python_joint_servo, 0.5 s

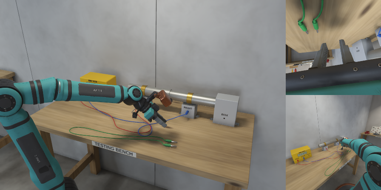R joints 51 -18 126 -38 37 55, 333 -466 89, 10 -71 -70, 99 13 0, 29. Camera -767 -556 761, 89 16 -42, 17 -99 -1
arm.servo_j([0.887, -0.314, 2.194, -0.666, 0.651, 0.964])
arm.gripper.move(0.029)

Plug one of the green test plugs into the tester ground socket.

arm.servo_j([0.843, -0.336, 2.231, -0.813, 0.819, 1.270])
